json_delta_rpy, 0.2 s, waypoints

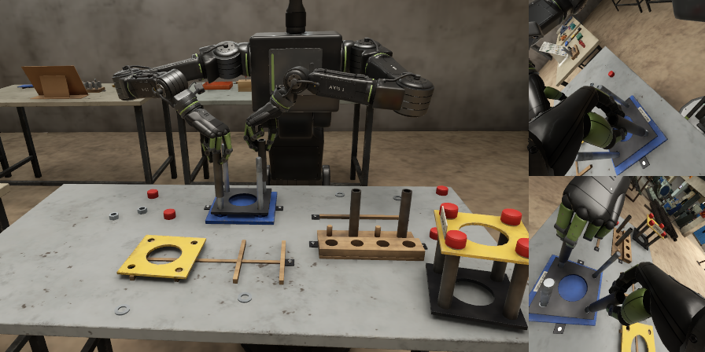R 390 -206 979, 1 1 -100, 30 95 2, 15, tips 15 30 124, 24 60 126, 7 60 125, -10 43 56, -22 42 51. L 278 -97 976, 0 -1 -100, 13 99 -1, 15, tips 15 -30 124, 24 -60 125, 5 -60 125, -10 -43 56, -22 -42 51. Base. Camera 1400 13 1359, -92 -8 -39, -8 100 -3

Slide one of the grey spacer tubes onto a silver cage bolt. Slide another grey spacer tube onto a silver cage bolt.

{"right": {"position": {"x": 0.1, "y": -1.0, "z": -30.2}, "rotation": {"roll": 0.0, "pitch": -0.1, "yaw": 0.0}, "grip": 0.01, "thumb": {"thumb_x": 2.0, "thumb_y": 20.6, "thumb_z": -6.9}, "index": {"index_x": -2.1, "index_y": -12.1, "index_z": -4.1}, "middle": {"middle_x": -0.6, "middle_y": -9.0, "middle_z": -4.2}, "ring": {"ring_x": -0.5, "ring_y": -0.5, "ring_z": 0.5}, "little": {"little_x": 0.7, "little_y": -0.8, "little_z": 0.7}}, "left": {"position": {"x": -0.9, "y": 0.0, "z": -30.0}, "rotation": {"roll": 0.0, "pitch": -0.1, "yaw": 0.0}, "grip": 0.00, "thumb": {"thumb_x": 2.6, "thumb_y": -19.1, "thumb_z": -6.0}, "index": {"index_x": -2.2, "index_y": 10.8, "index_z": -3.9}, "middle": {"middle_x": 0.1, "middle_y": 9.3, "middle_z": -4.8}, "ring": {"ring_x": -0.1, "ring_y": -0.2, "ring_z": -0.1}, "little": {"little_x": 0.7, "little_y": 0.8, "little_z": 0.7}}}
